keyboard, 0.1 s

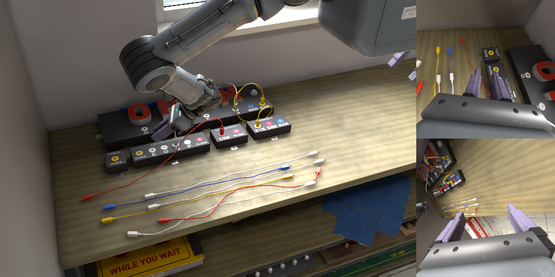R 636 658 1193, -53 85 -5, 84 53 12, 94. L -160 780 1013, -75 66 -2, -1 2 100, 25. Base. Camera 897, 0 62 79, 100 0 0

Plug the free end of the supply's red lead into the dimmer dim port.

L> a20 f9 s11 q3
